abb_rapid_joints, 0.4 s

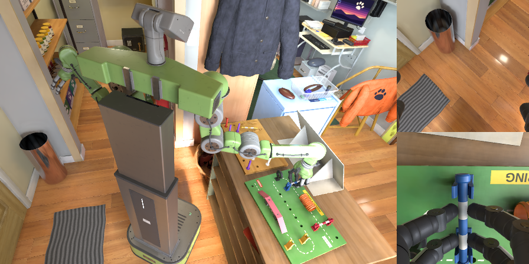R joints 69 10 60 27 140 119 -155, 263 -668 70, 0 1 -100, -69 -72 0, 8, tips 18 -12 147, 18 12 146, -18 12 146, -18 -12 146. L joints 84 -14 85 68 129 139 -146, 138 678 314, 8 49 -87, 99 -17 0, 126, tips 18 74 147, 18 -74 147, -18 -74 147, -18 74 147. Torso joints 749. Base. Camera -605 -420 1093, 67 25 -70, 41 -91 6
T_ROB_R: MoveAbsJ [68.8,10.1,59.6,26.5,139.5,119.3,-155.4], vmax, fine, tool0;
T_ROB_R: g_MoveTo 8.0;
T_ROB_R: Set_thumb [18.4,-11.7,146.5];
T_ROB_R: Set_index [18.4,12.3,146.1];
T_ROB_R: Set_middle [-18.4,11.6,146.5];
T_ROB_R: Set_ring [-18.4,-12.3,146.5];
T_ROB_L: MoveAbsJ [84.2,-14.3,84.6,67.9,128.9,139.0,-146.2], vmax, fine, tool0;
T_ROB_L: g_MoveTo 126.1;
T_ROB_L: Set_thumb [18.4,74.0,146.6];
T_ROB_L: Set_index [18.4,-74.1,146.5];
T_ROB_L: Set_middle [-18.4,-74.1,146.5];
T_ROB_L: Set_ring [-18.4,74.1,146.5];
Set_torso [748.7];
Set_base [0.0,0.0,0.0];

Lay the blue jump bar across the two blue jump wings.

T_ROB_R: MoveAbsJ [68.8,10.1,59.5,26.5,139.5,119.2,-155.4], vmax, fine, tool0;
T_ROB_R: g_MoveTo 19.0;
T_ROB_R: Set_thumb [18.4,-17.3,146.3];
T_ROB_R: Set_index [18.4,18.0,146.1];
T_ROB_R: Set_middle [-18.4,17.6,146.5];
T_ROB_R: Set_ring [-18.4,-17.9,146.5];
